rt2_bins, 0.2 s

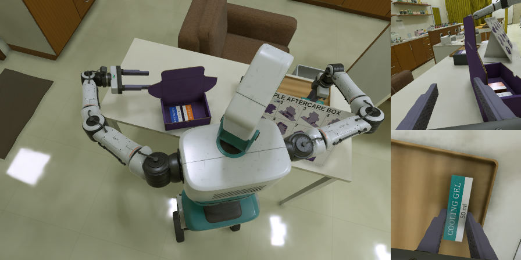R 397 -588 23, 0 0 -100, -92 39 0, 36. L 561 246 161, 1 -98 -21, -100 -1 0, 70. Base. Camera -212 207 1165, 42 -12 -90, -18 -98 5

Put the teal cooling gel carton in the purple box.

0 128 128 128 128 128 128 189 128 128 128 128 128 128 115 128 128 128
